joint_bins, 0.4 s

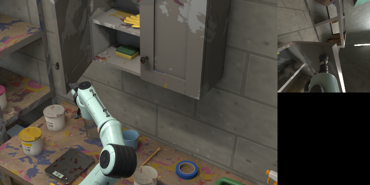R joints -101 -39 -50 118 55 7 -81, 631 191 1454, 41 91 -3, -91 42 5, 40. Camera -450 -933 2448, 68 48 -56, 57 -82 -2

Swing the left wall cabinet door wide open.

76 149 125 122 145 59 126 255
